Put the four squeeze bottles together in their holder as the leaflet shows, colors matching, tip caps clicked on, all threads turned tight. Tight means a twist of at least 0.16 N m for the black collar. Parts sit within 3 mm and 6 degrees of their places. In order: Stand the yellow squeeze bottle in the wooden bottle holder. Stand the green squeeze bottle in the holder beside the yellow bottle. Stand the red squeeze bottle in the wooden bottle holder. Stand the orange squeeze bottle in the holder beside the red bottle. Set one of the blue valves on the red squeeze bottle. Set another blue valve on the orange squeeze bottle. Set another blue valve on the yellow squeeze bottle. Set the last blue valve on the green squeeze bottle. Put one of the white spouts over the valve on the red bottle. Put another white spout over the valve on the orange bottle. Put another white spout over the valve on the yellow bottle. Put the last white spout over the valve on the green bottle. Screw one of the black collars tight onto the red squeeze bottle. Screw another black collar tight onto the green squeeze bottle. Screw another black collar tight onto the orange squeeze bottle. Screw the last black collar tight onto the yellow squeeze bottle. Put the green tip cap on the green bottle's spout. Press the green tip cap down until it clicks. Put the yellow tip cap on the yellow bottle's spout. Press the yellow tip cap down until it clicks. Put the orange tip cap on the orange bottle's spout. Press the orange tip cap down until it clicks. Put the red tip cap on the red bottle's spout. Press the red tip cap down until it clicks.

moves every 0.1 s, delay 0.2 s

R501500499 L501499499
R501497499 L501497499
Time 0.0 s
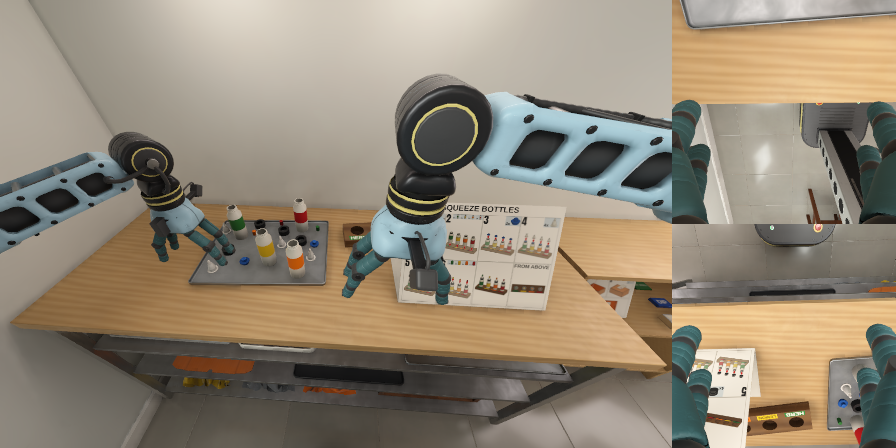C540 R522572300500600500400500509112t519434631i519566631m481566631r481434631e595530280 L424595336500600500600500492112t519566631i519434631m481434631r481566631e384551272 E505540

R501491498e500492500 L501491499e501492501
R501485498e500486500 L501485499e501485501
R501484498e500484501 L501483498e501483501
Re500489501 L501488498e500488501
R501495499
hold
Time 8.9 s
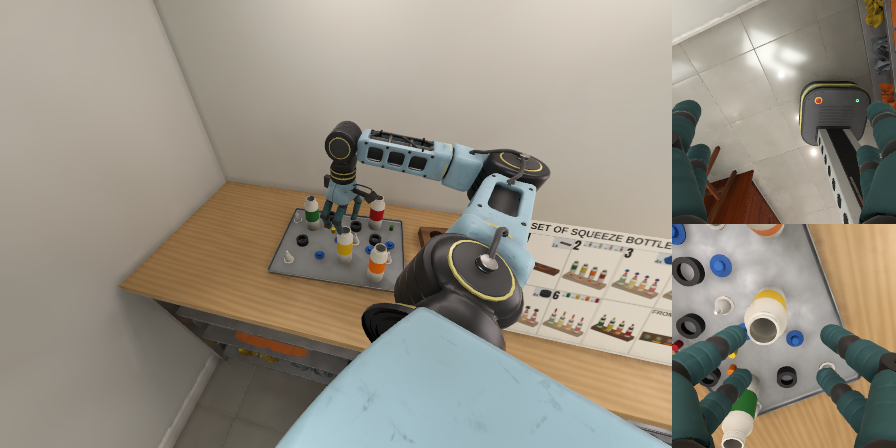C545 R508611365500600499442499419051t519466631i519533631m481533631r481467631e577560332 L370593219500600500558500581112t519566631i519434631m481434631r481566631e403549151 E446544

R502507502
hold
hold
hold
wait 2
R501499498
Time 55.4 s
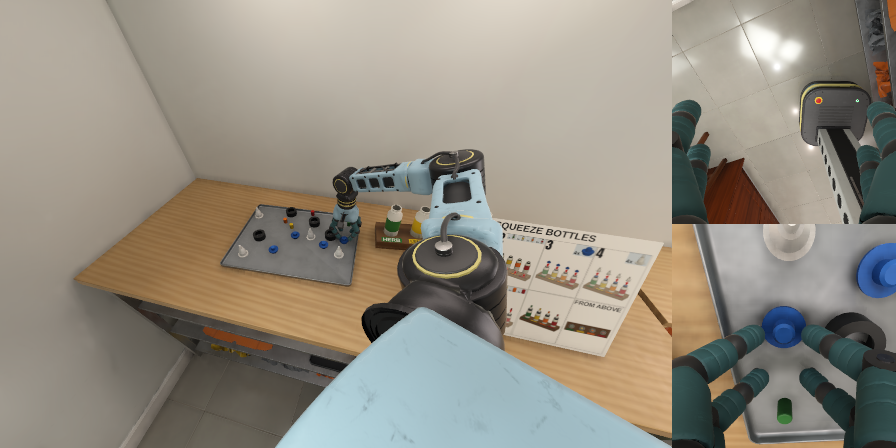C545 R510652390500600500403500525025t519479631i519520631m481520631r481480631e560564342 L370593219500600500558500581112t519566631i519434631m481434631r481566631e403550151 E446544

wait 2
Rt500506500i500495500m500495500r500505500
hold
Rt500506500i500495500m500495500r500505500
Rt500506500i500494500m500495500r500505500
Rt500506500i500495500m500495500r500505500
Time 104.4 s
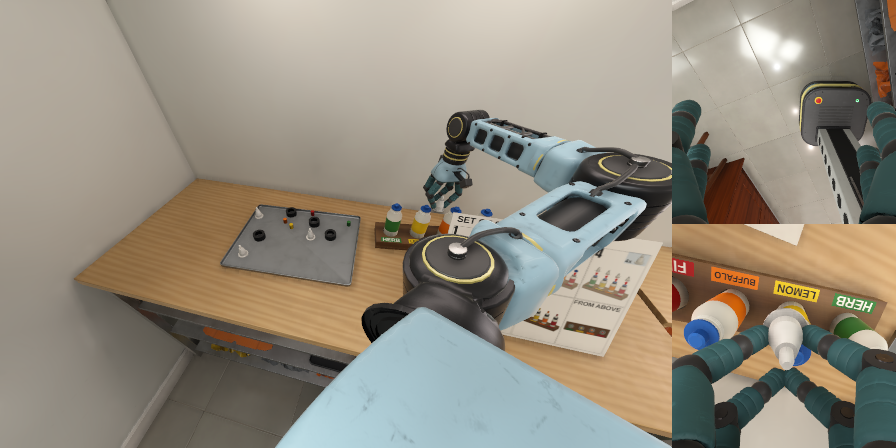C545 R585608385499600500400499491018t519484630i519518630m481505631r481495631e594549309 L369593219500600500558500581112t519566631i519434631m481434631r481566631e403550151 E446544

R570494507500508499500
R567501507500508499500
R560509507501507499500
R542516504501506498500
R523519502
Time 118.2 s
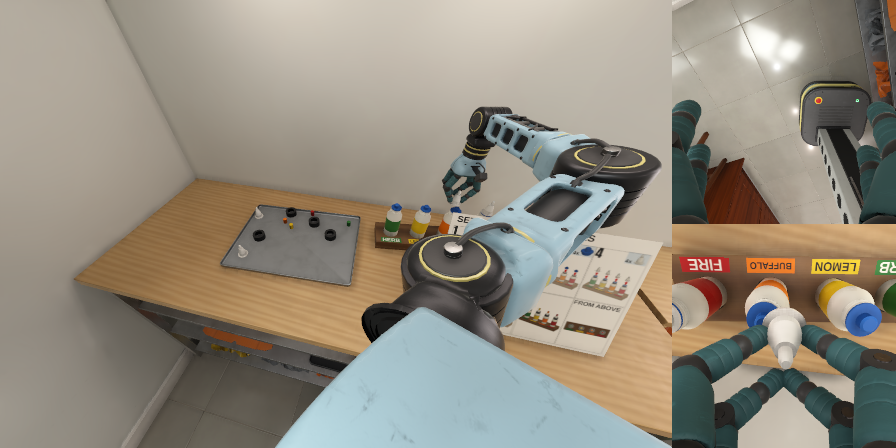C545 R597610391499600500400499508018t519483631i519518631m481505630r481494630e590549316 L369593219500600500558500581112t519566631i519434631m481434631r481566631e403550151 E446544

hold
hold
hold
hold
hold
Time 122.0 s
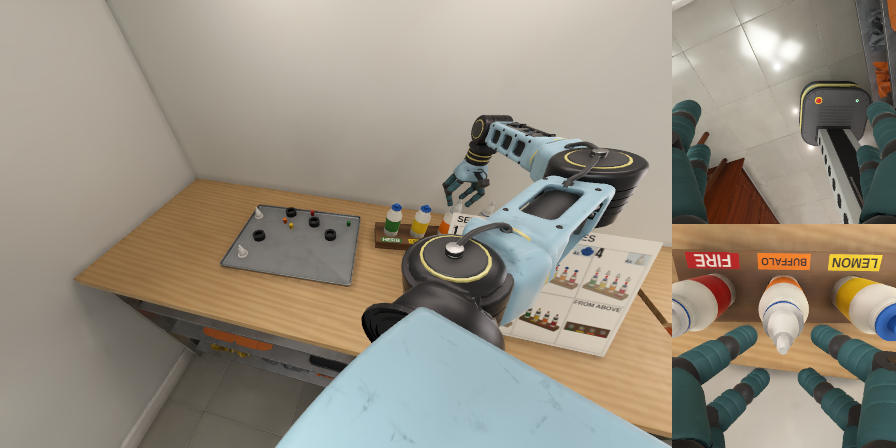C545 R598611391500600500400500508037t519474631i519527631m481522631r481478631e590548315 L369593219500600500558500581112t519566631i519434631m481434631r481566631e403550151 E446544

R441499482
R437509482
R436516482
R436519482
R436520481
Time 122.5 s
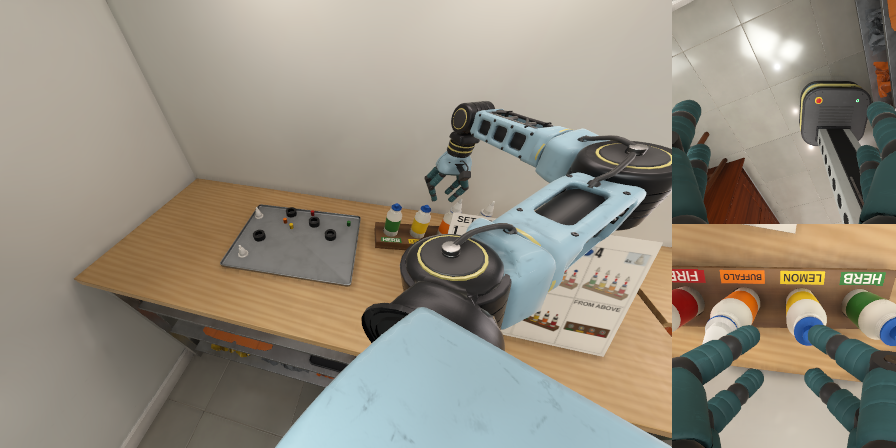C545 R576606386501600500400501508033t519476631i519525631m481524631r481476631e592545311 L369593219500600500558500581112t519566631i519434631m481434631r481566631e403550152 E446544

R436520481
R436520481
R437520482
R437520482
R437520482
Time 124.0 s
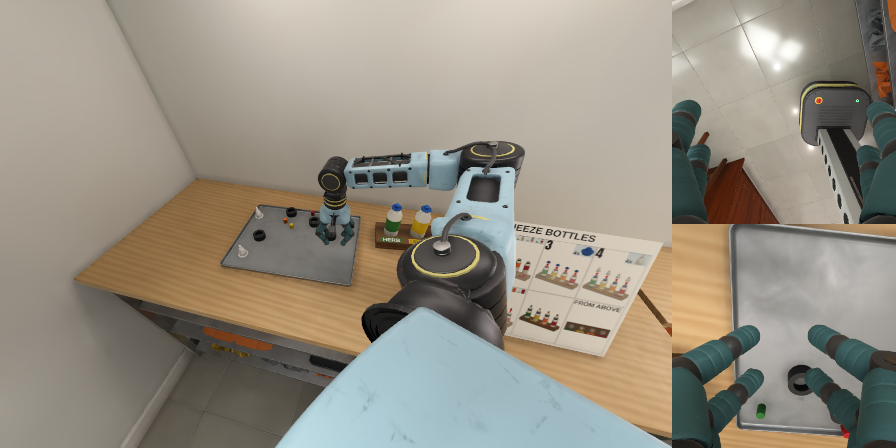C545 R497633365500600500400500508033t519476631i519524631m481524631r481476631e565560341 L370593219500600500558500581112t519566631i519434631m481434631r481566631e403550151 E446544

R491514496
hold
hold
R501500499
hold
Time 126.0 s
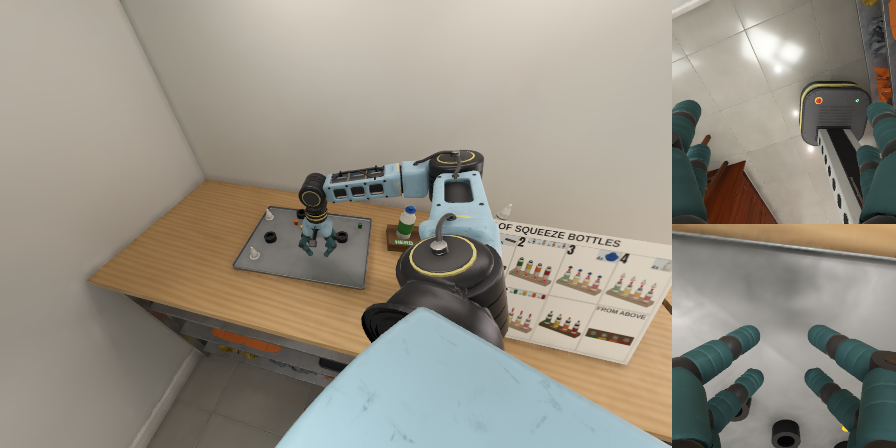C545 R488640363500600500400500508033t519476631i519524631m481524631r481476631e559564343 L369593219500600500558500581112t519566631i519434631m481434631r481566631e402550152 E446544

B555519509
B554519509
B551518508
B545516507
B538513506
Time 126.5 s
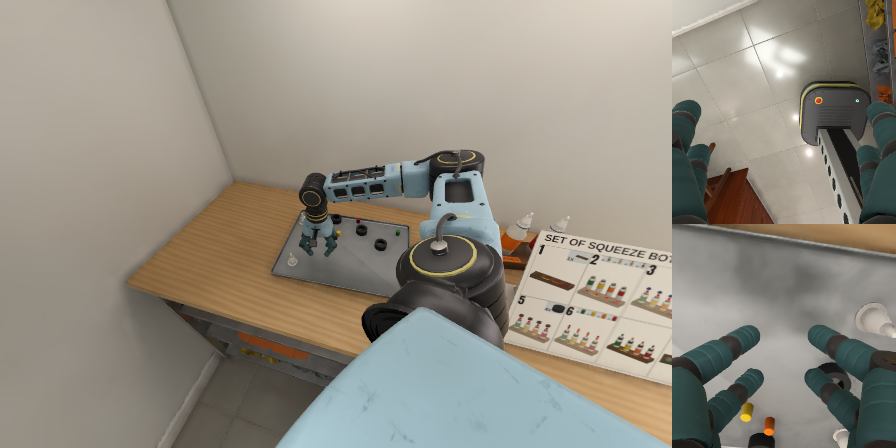C545 R489640363500600500400500508033t519476631i519524631m481524631r481476631e560563343 L370594219500600500558500581112t519566631i519434631m481434631r481566631e404550151 E446544

B530510504
B520507503
hold
hold
hold
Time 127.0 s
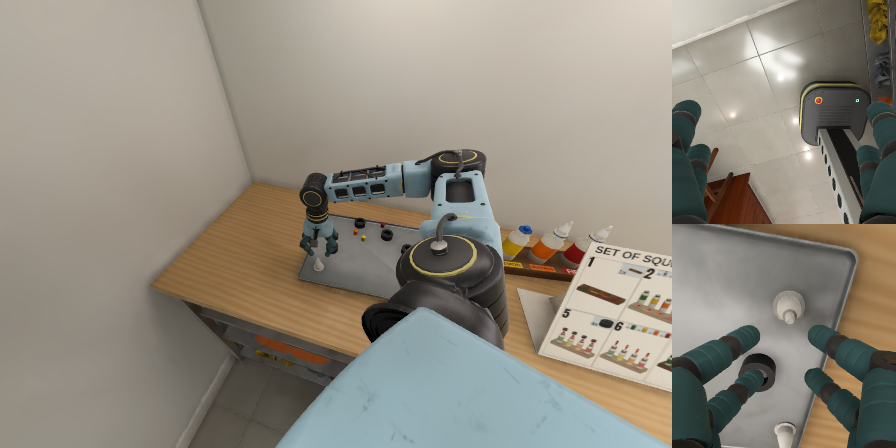C545 R490640363501600500400501508033t519476631i519524631m481524631r481476631e562563342 L371594219500600500559500581112t519566631i519434631m481434631r481566631e405550150 E446544

hold
hold
hold
hold
hold
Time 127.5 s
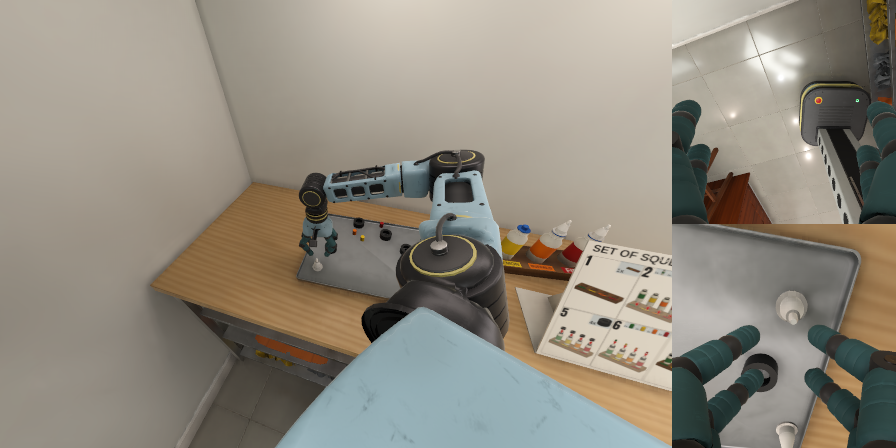C545 R489640363500600500400500508033t519476631i519524631m481524631r481476631e560563343 L370593219500600500558500581112t519566631i519434631m481434631r481566631e403550151 E446544

hold
hold
hold
hold
R498507499
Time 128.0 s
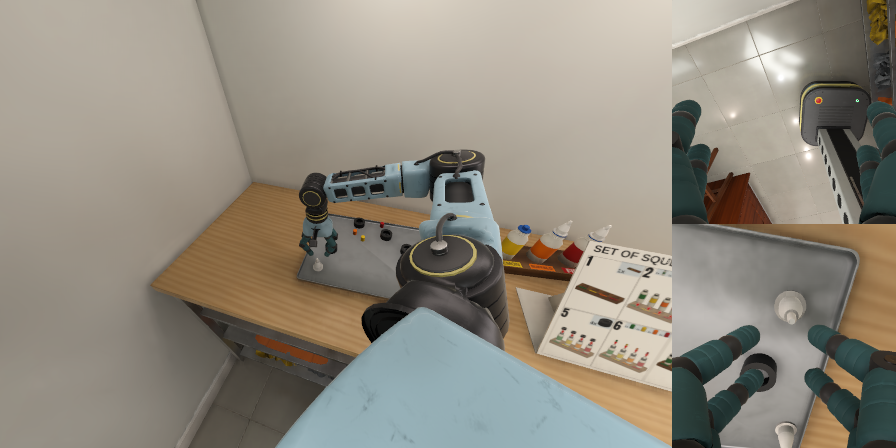C545 R489640363500600500400500508033t519476631i519524631m481524631r481476631e560563343 L370593219500600500558500581112t519566631i519434631m481434631r481566631e403550151 E446544

R497515498
R496527498
R497533499
R499533499
R500526499
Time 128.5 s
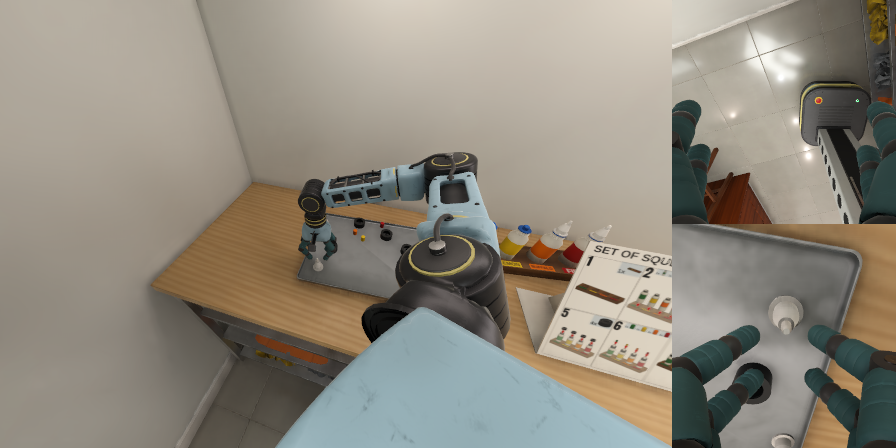C545 R488647363500600500400500508033t519476631i519524631m481524631r481476631e557566344 L370593219500600500558500581112t519566631i519434631m481434631r481566631e403550151 E446544

R501515499
hold
hold
R501500499
hold
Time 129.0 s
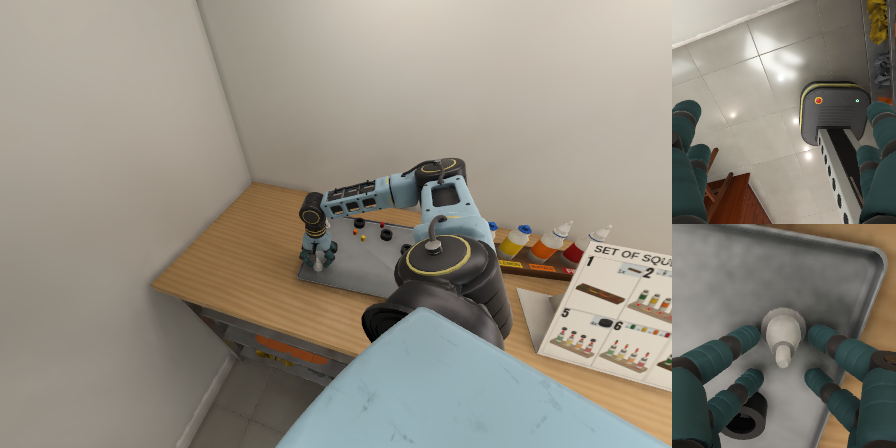C545 R488654363500600500400500508033t519476631i519524631m481524631r481476631e555568344 L370593219500600500558500581112t519566631i519434631m481434631r481566631e403550151 E446544

hold
Rt500504500i500496500m500496500r500504500
hold
Rt500504500i500496500m500496500
Rt500504500i500496500m500496500r500504500
Rt500504500i500496500m500496500r500504500
Rt500504500i500496500m500496500
Rt500499500i500501500m500496500r500504500
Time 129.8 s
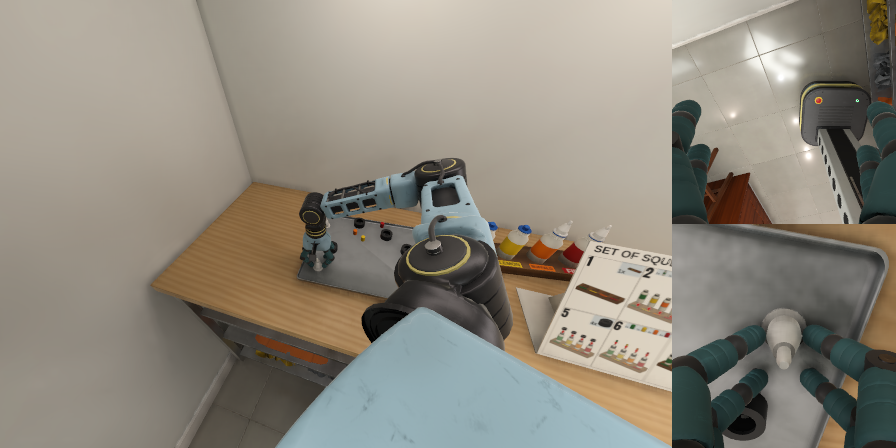C545 R488654363500600500400500508023t519481631i519520631m481519631r481481631e555568344 L370593219500600500558500581112t519566631i519434631m481434631r481566631e403550151 E446544

Ri500501500m500496500r500504500
Rm500496500
Rm500496500r500504500
Rm500496500r500504500
Rm500496500
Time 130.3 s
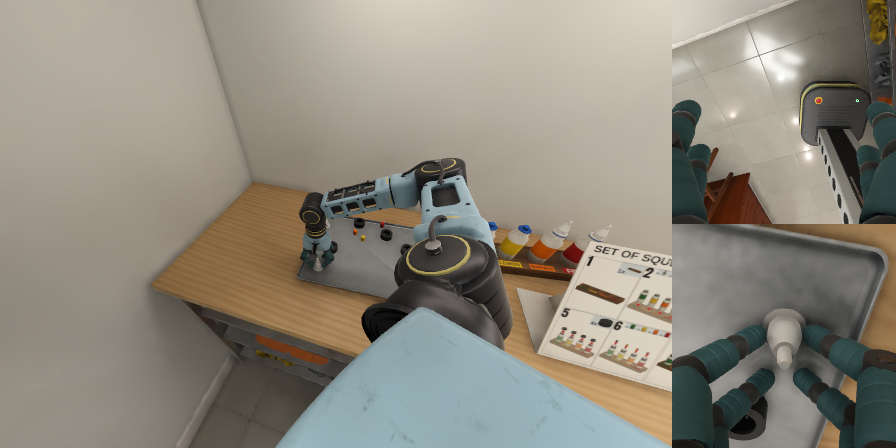C545 R488654363500600500400500508024t519480631i519520631m481514631r481486631e555568344 L370593219500600500558500581112t519566631i519434631m481434631r481566631e403550151 E446544

Rm500498500r500504500
Rm500502500r500504500
hold
Rm500502500r500504500
Rr500504500
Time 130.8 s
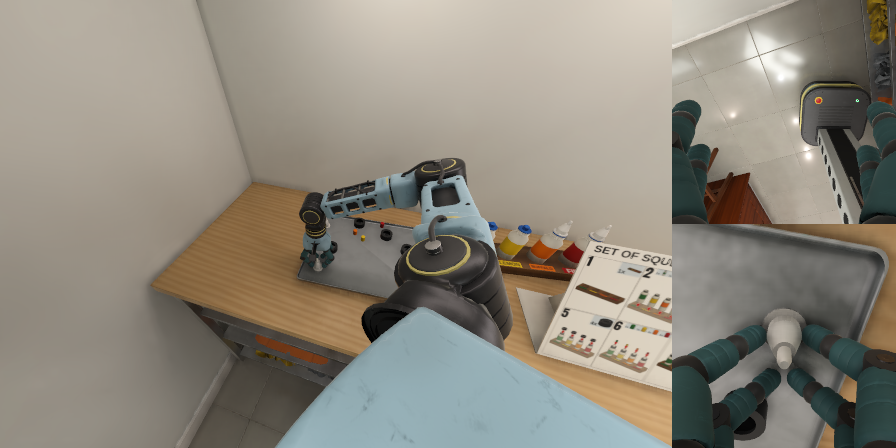C545 R488654363500600500400500508024t519480631i519520631m481511631r481491631e555568344 L370593219500600500558500581112t519566631i519434631m481434631r481566631e404550151 E446544

Ri500499500r500500501
Rt500504499i500493498m500494498r500504498
Rt500504500i500495500m500496500r500502500
Rt500502500i500498500
Rt500499500i500501500m500497501
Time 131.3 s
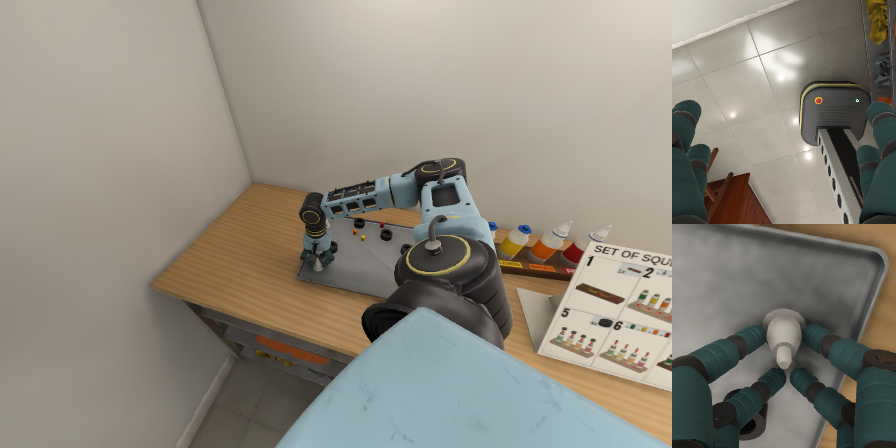C545 R488654363500600500400500508021t519481631i519519631m481510630r481495630e555568344 L370593219500600500558500581112t519566631i519434631m481434631r481566631e404550151 E446544

Rm500496501
Rm500495500
Rt500504499i500494499m500496498r500505498
Rt500508498i500489497m500491495r500510495
Rt500511497i500484495m500486492r500515492
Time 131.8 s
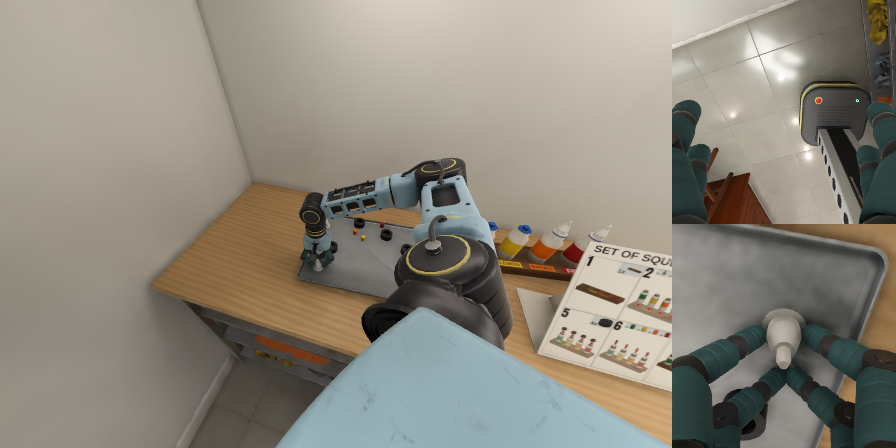C545 R488654363500600500400500508023t519481631i519520631m481508632r481494631e555568344 L370593219500600500558500581112t519566631i519434631m481434631r481566631e404550151 E446544

hold
Ri500485494r500515493
hold
R501495500
R502486500
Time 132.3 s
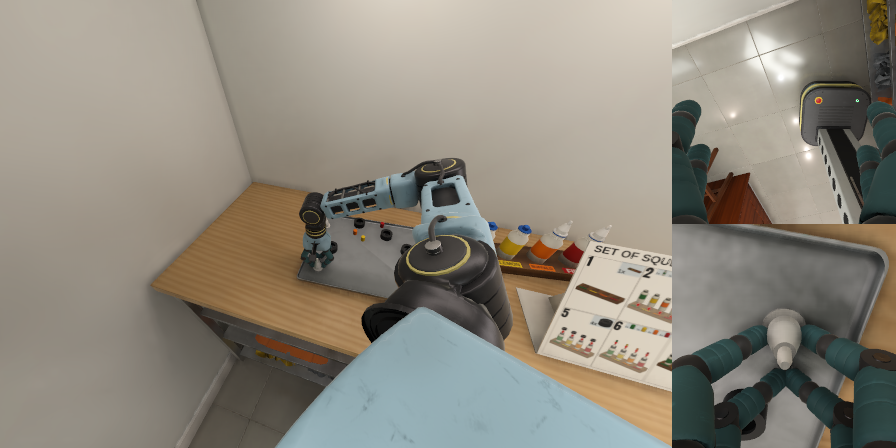C545 R488654363500600500400500508018t519483631i519517631m481507631r481496631e555568344 L370593219500600500558500581112t519566631i519434631m481434631r481566631e404550151 E446544

R511478501
R528473504
R545472506
R558473508
R563475509
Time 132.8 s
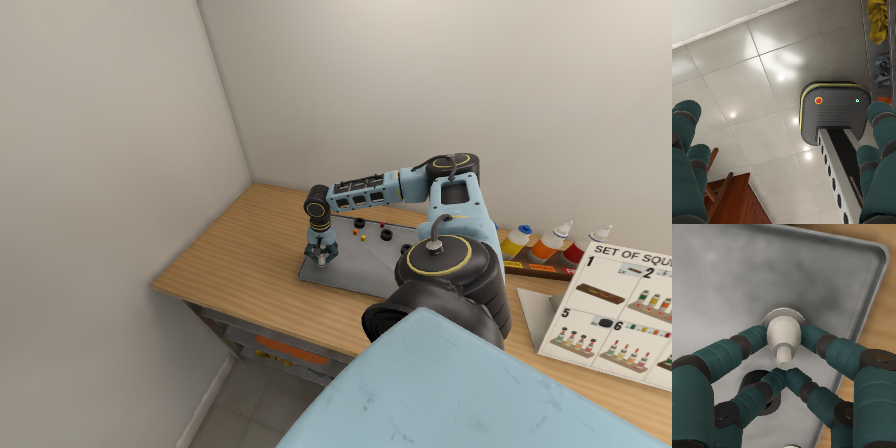C545 R495646364500600500400500508018t519483631i519517631m481507631r481496631e563563341 L370593219500600500558500581112t519566631i519434631m481434631r481566631e404550151 E446544

R565477510
R565478510
R565478510e532474468
R566477510e530479466
R565477509e526480466
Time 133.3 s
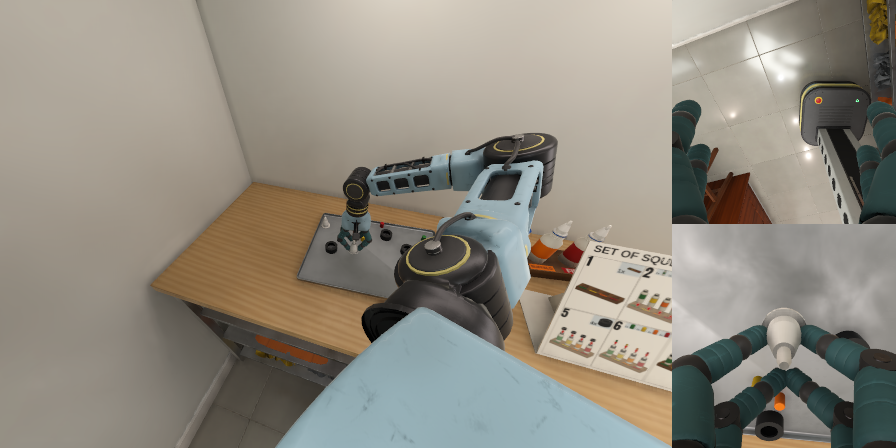C545 R522636368500600500400500508018t519483631i519517631m481507631r481496631e580549329 L370593219500600500558500581112t519566631i519434631m481434631r481566631e403550151 E446544

R566477509e522482467
R565477509
R565477510
R565477510
R565478509
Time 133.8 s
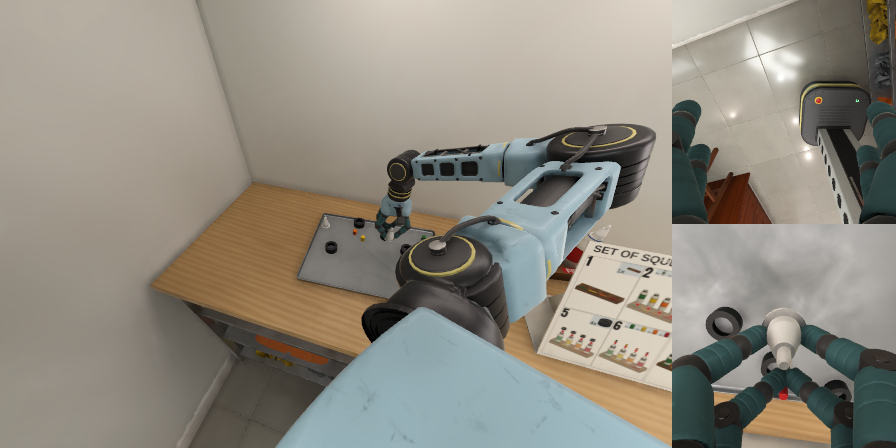C545 R549627373500600500400500508018t519483631i519517631m481507631r481496631e589541315 L369593219500600500558500581112t519566631i519434631m481434631r481566631e403550151 E446544

R565477509
R565478509
R566478508
R566479506
R567480505
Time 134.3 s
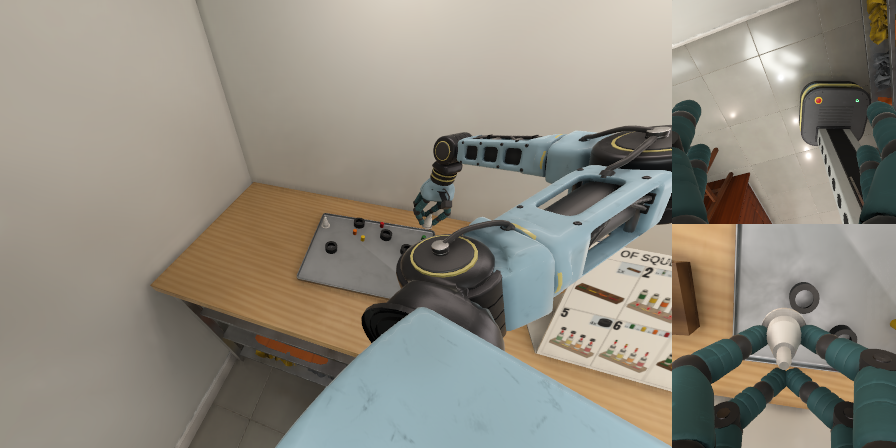C545 R577617377499600500400499507018t519483631i519517631m481507631r481496631e593539306 L369593219500600500558500581112t519566631i519434631m481434631r481566631e403550152 E446544

R567482503
R567484500
R568487497
R568490493
R568493490
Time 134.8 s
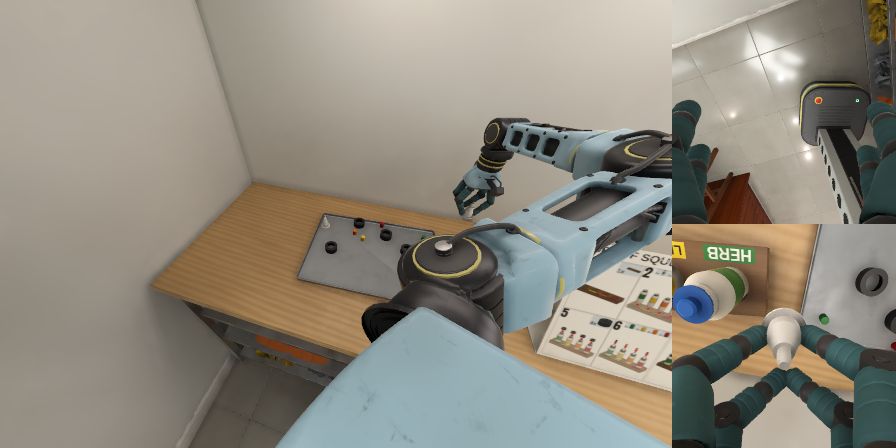C545 R605610378499600500400499508018t519483631i519517631m481507631r481496631e594541304 L369593219500600500558500581112t519566631i519434631m481434631r481566631e403550151 E446544

R568496486
R566499484
R563503483
R551508486
R533513491
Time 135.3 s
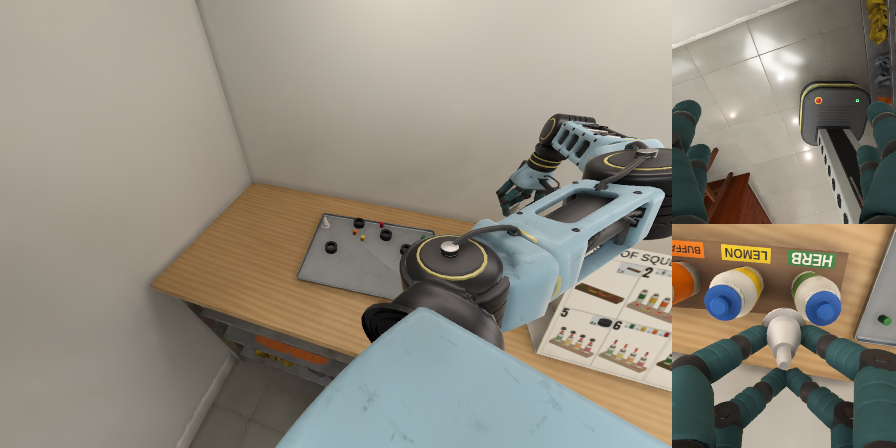C545 R633609373499600500400499508018t519483631i519517631m481507631r481496631e594547308 L369593219500600500558500581112t519566631i519434631m481434631r481566631e403550152 E446544

R516514496
hold
hold
R500500499
hold
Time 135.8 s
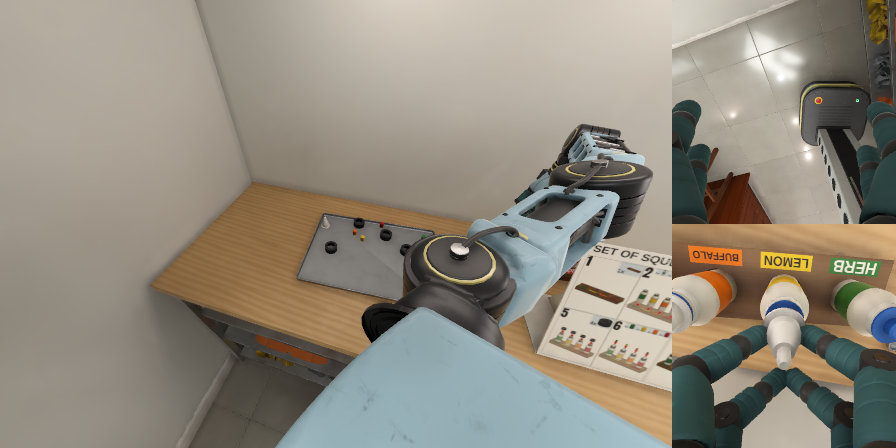C545 R642613371500600500400500508018t519483631i519517631m481507631r481496631e592553313 L369593219500600500558500581112t519566631i519434631m481434631r481566631e403550151 E446544

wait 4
R499500498
hold
hold
R500499499
hold
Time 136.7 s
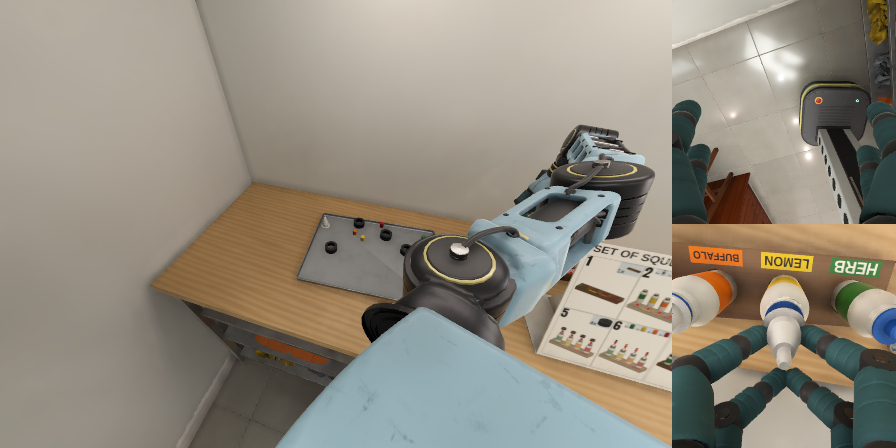C545 R642613371500600500400500508018t519483631i519517631m481507631r481496631e592552313 L369593219500600500558500581112t519566631i519434631m481434631r481566631e403550151 E446544

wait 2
R500501499
R500503499
R500505499
R500505499
R500505499
R500505499
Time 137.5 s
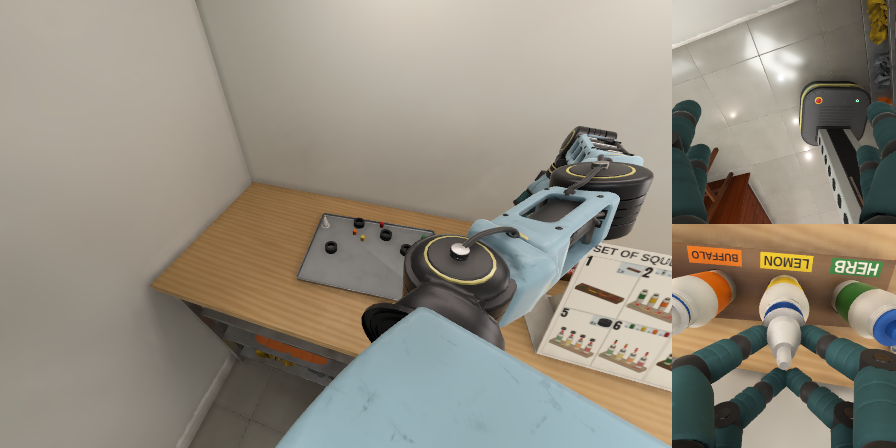C545 R642615371500600500400500508018t519483631i519517631m481507631r481496631e592553313 L369593219500600500558500581112t519566631i519434631m481434631r481566631e403550151 E446544

R500505499
R500505499
R500505499
R500504499
hold
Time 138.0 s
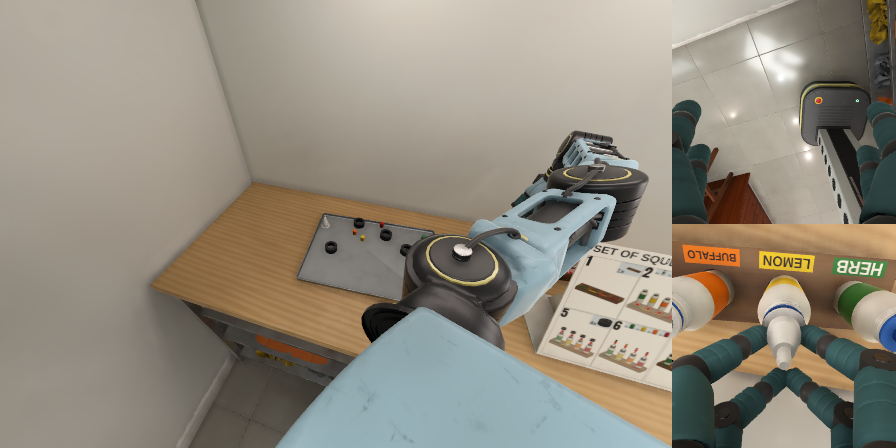C545 R642617371500600500400500508018t519483631i519517631m481507631r481496631e592555313 L369593219500600500558500581112t519566631i519434631m481434631r481566631e403550151 E446544

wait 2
R500500499t500505499i500493498m500493497r500507497
Rt500501500i500501500m500499500r500499500
Rt500498500i500502500m500502500r500498500
R500499499t500496500i500504500m500504500r500496500
R500492499t500490500i500509500m500515500r500486500
R499481499t500489500i500510500r500482500
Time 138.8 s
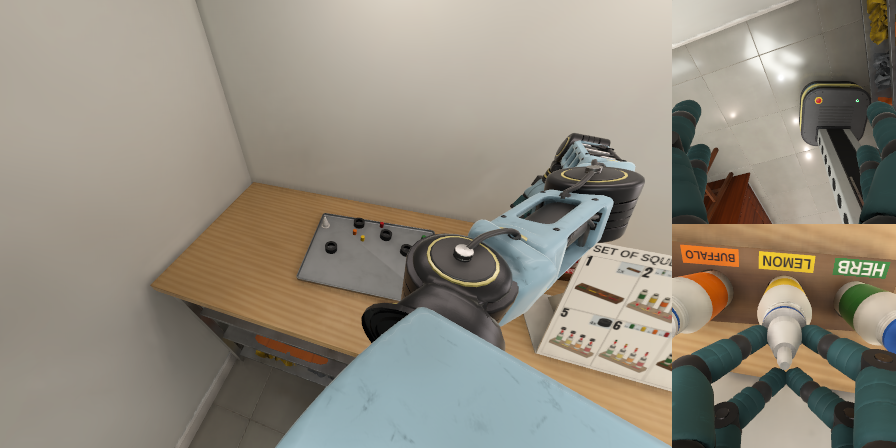C545 R642618371500600500400500508022t519482631i519519631m481509631r481494631e592555313 L369593219500600500558500581112t519566631i519434631m481434631r481566631e403550152 E446544

R492467500500502500500t500496500i500504500m500512500
R483459502500506500500t500502500i500499500
R465465507500511500500
R450478511500516500500e504472480
R439494513500518501500e502476483
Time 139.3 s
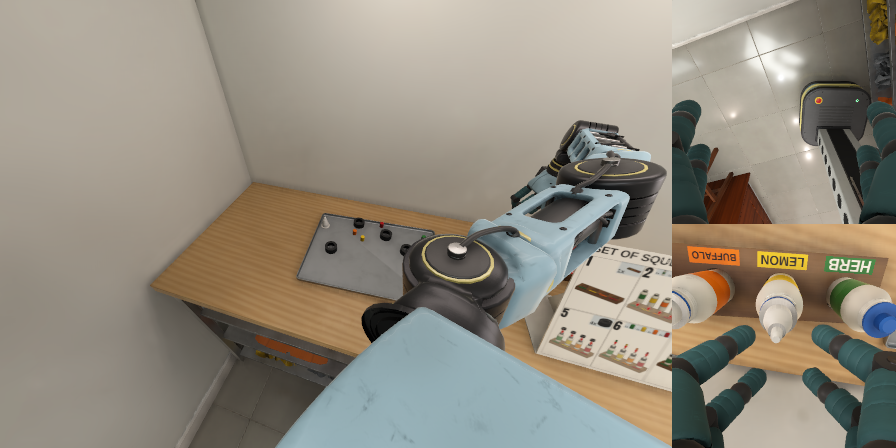C545 R638608372500600500401500511035t519474631i519526631m481523631r481477631e593547309 L369593219500600500558500581112t519566631i519434631m481434631r481566631e403550151 E446544

R435505514500520501500
R434511514500520501500
R434514515500520501500
R434515515501520501500
R434516514501520501500
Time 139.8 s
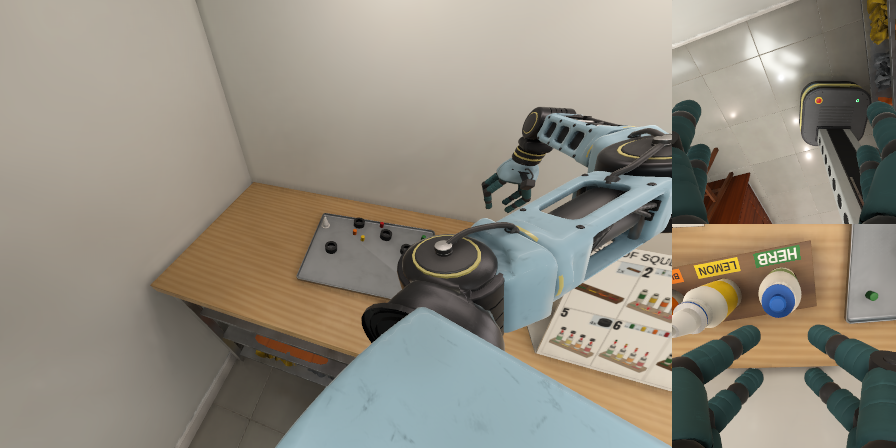C545 R613606378501600499407501537032t519476631i519524631m481524631r481476631e593539305 L369593219500600500558500581112t519566631i519434631m481434631r481566631e403550152 E446544

R435516514501521501500
R435516514500520501500
R435516514500520501500
R435516514500520501500
R435515514500520501500
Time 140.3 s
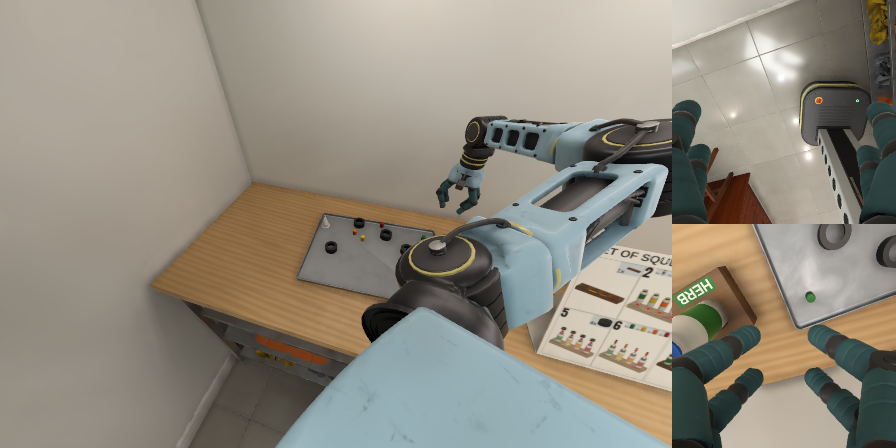C545 R586613385501600500422501563032t519476631i519524631m481524631r481476631e590539312 L369593219500600500558500581112t519566631i519434631m481434631r481566631e403550152 E446544

R436515514501520501500
R436515514501520501500
R436515514501520501500
R436515514500520501500
R436515514500520501500
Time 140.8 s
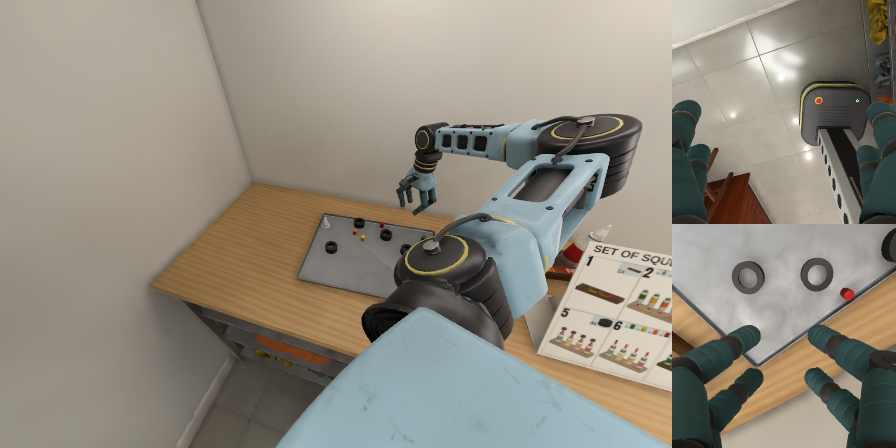C545 R558620391501600500444501583032t519476631i519524631m481524631r481476631e583543324 L369593219500600500558500581112t519566631i519434631m481434631r481566631e403550151 E446544

R436515514501520501500
R437515514501520500500
R436515514501520500500
R436515514501520500500
R436515514501520500500
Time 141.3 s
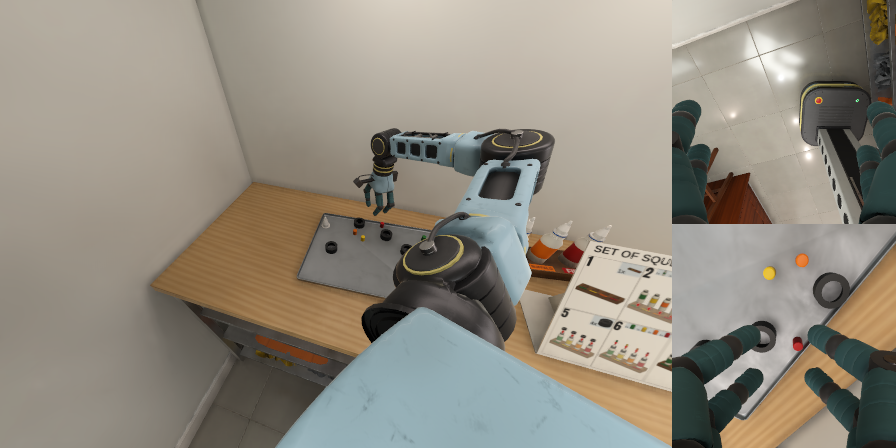C545 R531627398500600499471501596032t519476631i519524631m481524631r481476631e570555337 L370593219500600500558500581112t519566631i519434631m481434631r481566631e403550151 E446544

R437515514501520500500
R440516513501519500500
R446518511501517500500
R462520508501512500500
R479519504
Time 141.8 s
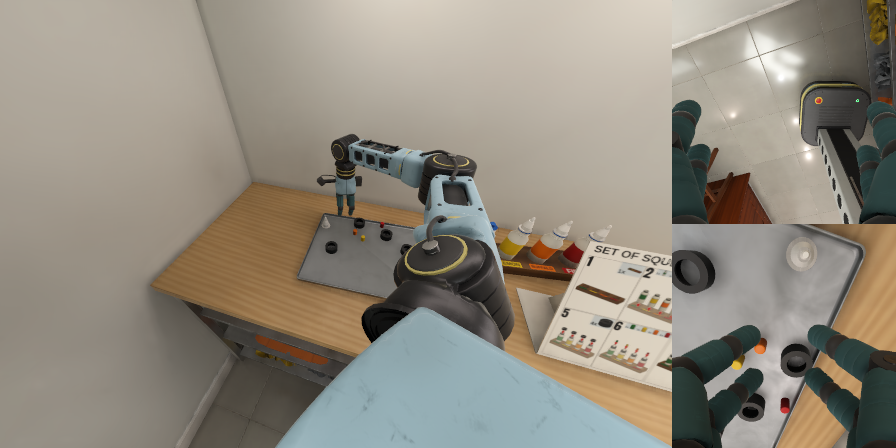C545 R505634404500600499499501600032t519476631i519524631m481524631r481476631e549569345 L370593219500600500558500581112t519566631i519434631m481434631r481566631e403550151 E446544

R493513501
R499506500
R501502499501500501500
R501500499
hold
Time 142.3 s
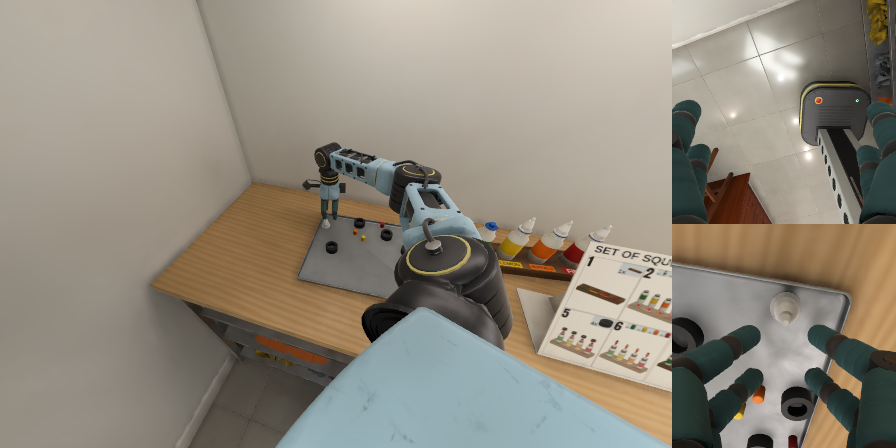C545 R497640406500600499507501600032t519476631i519524631m481524631r481476631e543573346 L370593219500600500558500581112t519566631i519434631m481434631r481566631e404550151 E446544

hold
R501506499
R501515500
R501526500
R500533500
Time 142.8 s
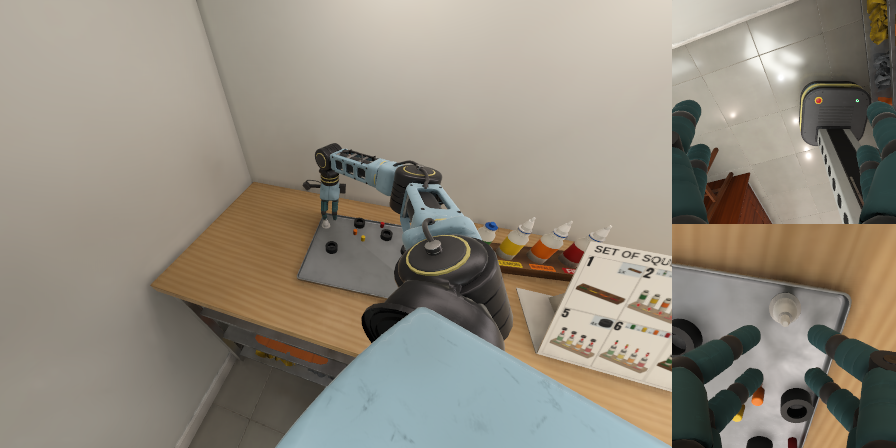C545 R497641406500600500507501600032t519476631i519524631m481524631r481476631e543574346 L370593219500600500558500581112t519566631i519434631m481434631r481566631e404550151 E446544

R500531499
R501525499
R501514499
R501507498501500500500
hold
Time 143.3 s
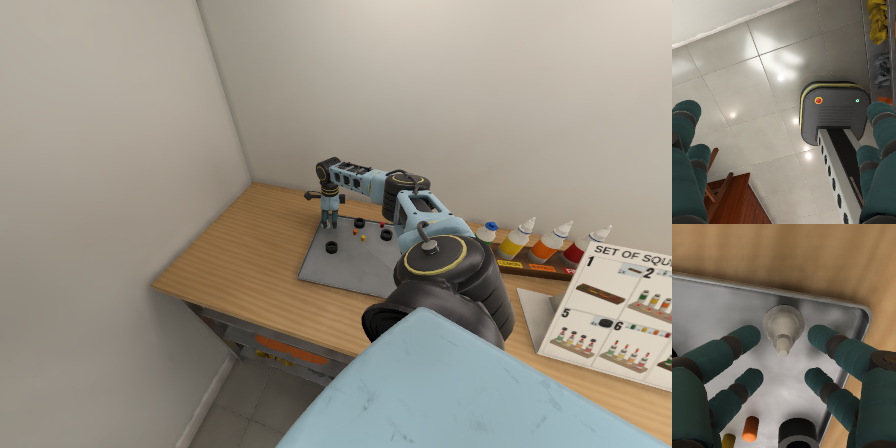C545 R497653406500600499507501600032t519476631i519524631m481524631r481476631e539578345 L370593219500600500558500581112t519566631i519434631m481434631r481566631e404550151 E446544

R501499499
hold
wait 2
Rt500505500i500495500m500494500r500506500
hold
Rt500505500i500495500
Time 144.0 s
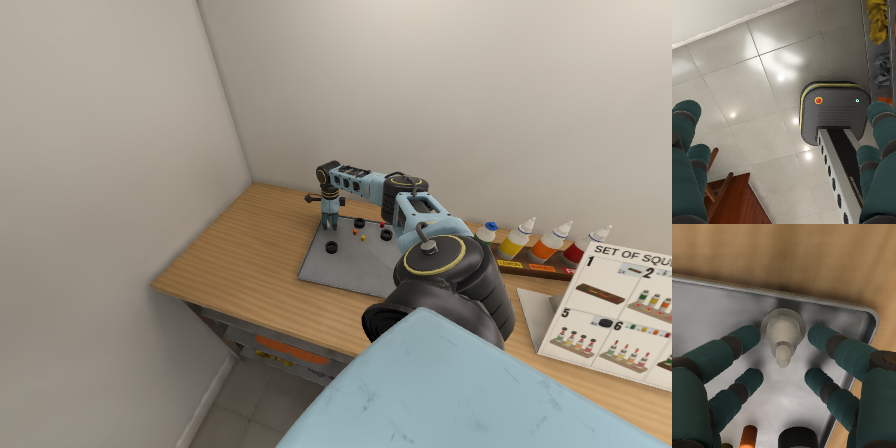C545 R497654406500600500507500600032t519476631i519524631m481524631r481476631e539578345 L370593219500600500558500581112t519566631i519434631m481434631r481566631e404550151 E446544

Rt500505500i500495500m500494500r500506500
Rt500505500i500495500m500494500r500506500
Rt500501500i500499500r500506500
Rt500499500m500494500r500506500
Rm500494500r500506500
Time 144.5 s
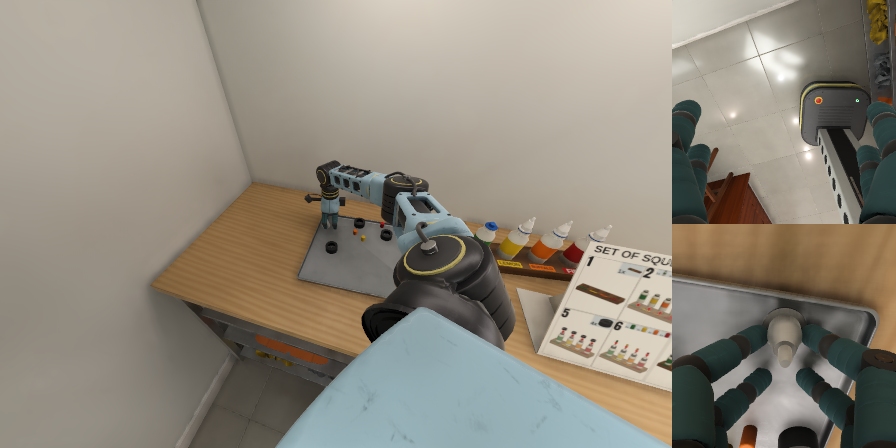C545 R497654406500600500507500600020t519483631i519519632m481515631r481485631e539578345 L370593219500600500558500581112t519566631i519434631m481434631r481566631e404550151 E446544

Rm500494500r500506500
Rm500494500r500506500
Rm500494500r500506500
Rt500505498i500494498m500495497r500505497
Rt500509497i500488496m500491495r500509495
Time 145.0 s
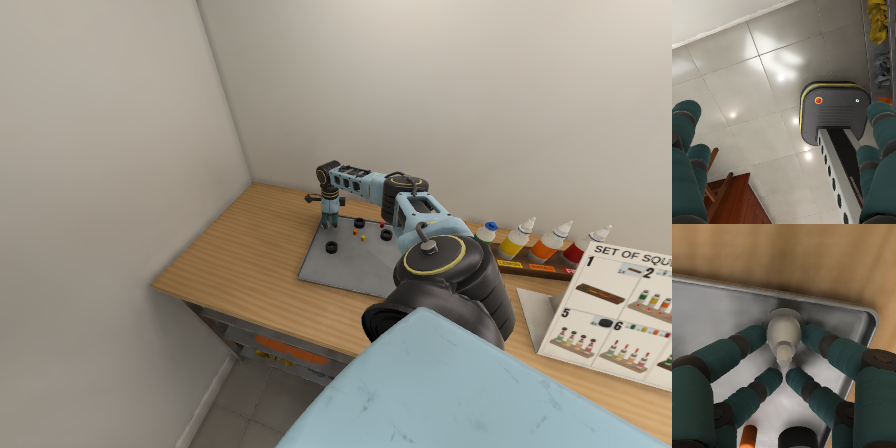C545 R497654406500600500507500600022t519481631i519519631m481507631r481492631e539578345 L370593219500600500558500581112t519566631i519434631m481434631r481566631e404550151 E446544

Rt500511496i500484494m500487492r500513492
hold
Ri500484494
R500498499
R501490499e502492502
R504482498e509489502
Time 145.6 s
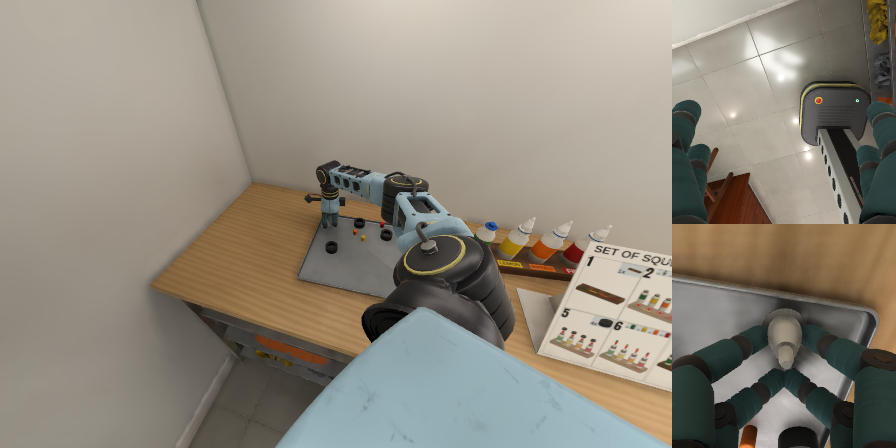C545 R497654406500600500507500600018t519484630i519518631m481506630r481494630e539578345 L370593219500600500558500581112t519566631i519434631m481434631r481566631e404550151 E446544

R519475494
R536473488
R551474484
R559476481
R563478480
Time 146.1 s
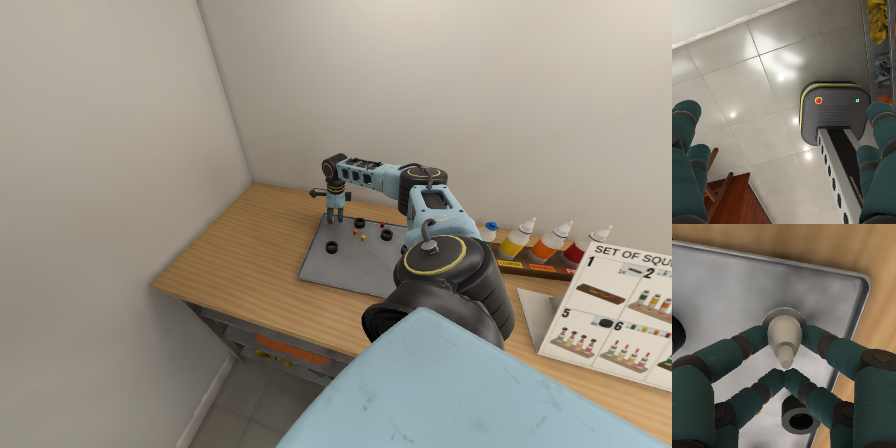C545 R506645404500600501507499600018t519484630i519518631m481506630r481494630e552571344 L370593219500600500558500581112t519566631i519434631m481434631r481566631e404550151 E446544

R564479480
R564479480
R563479480
R564479480e531462474
R564479481e528465471
